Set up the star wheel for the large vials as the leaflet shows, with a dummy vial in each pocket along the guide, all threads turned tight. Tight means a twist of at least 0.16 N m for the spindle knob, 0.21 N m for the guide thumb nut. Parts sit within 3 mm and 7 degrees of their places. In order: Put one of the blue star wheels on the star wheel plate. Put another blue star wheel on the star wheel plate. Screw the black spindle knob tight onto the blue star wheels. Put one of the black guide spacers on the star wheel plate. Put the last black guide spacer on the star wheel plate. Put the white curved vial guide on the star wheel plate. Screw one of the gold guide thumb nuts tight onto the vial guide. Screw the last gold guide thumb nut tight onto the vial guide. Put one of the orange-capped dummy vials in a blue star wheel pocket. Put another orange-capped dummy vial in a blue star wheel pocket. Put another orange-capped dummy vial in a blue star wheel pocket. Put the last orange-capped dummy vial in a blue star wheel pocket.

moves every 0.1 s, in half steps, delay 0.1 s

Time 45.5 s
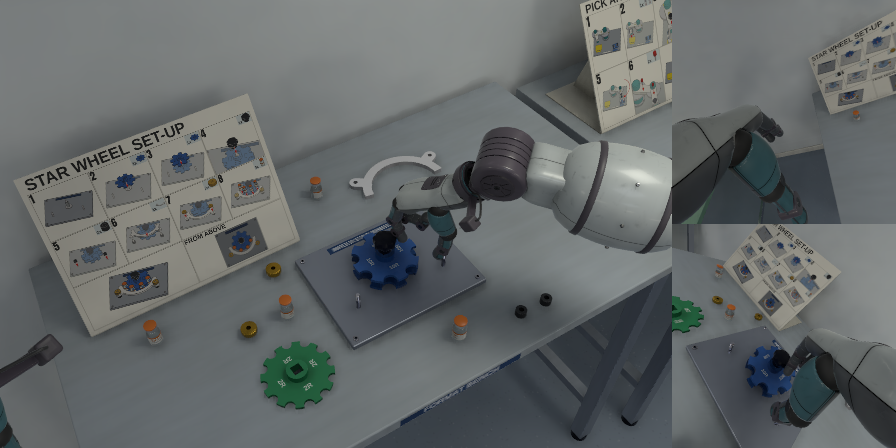C546 R525714438499600501418499557032t521522653i522593654m509555591e653673380 L400658329500600500575500433119t522514652i530370654m506370654e398646205

R462500473
R454500491i499502500m500500501e467486523
R453502506i499504501e461482524 Le501496497
R459502525i499507501e460484522 Le498508501
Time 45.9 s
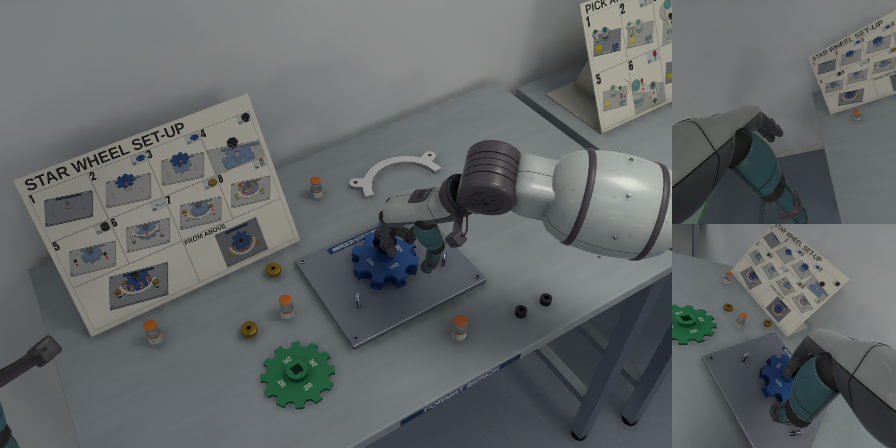C546 R517714432500600501417499556029t521522653i522588654m508554593e649671383 L400658329500600500575500434119t522514652i530370654m506370654e398646205

R470502542i499508501
R487502551i498507501
R506502552i498506500
R526500543i498502500
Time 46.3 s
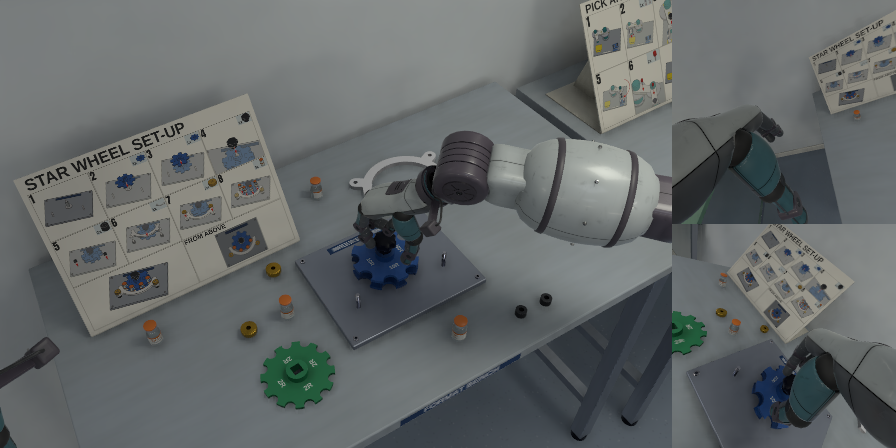C546 R510714438500600500417500556033t521522653i522596655m509554593e641669387 L399658329500600500575500434119t522514652i530370654m506370654e398647205

R542500530i499500500
R547500511i499497500
R549500493i500495500
R542500477
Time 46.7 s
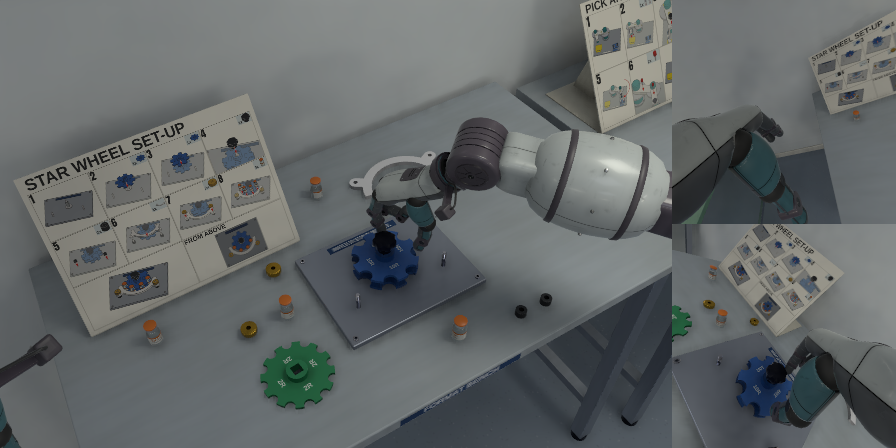C546 R517714445500600500417499556035t521522653i521600655m509554593e645670385 L400658329500600500575500433119t522514652i530370654m506370654e398647206

R532500464i500493499
R513500454i500493499
R494502453i500494499
R476502461499498498500
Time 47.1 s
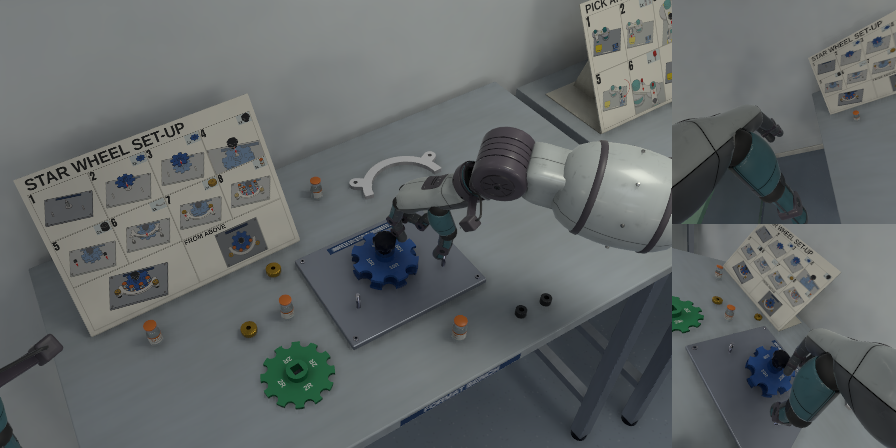C546 R525714438499600501418499557032t521522653i521594654m509554593e653672380 L400658329500600500575500433119t522514652i530370654m506370654e398647206

R462502473i499500500
R454500491i499502500
R454500507
R459500525i499506501e460482522 Le500502500
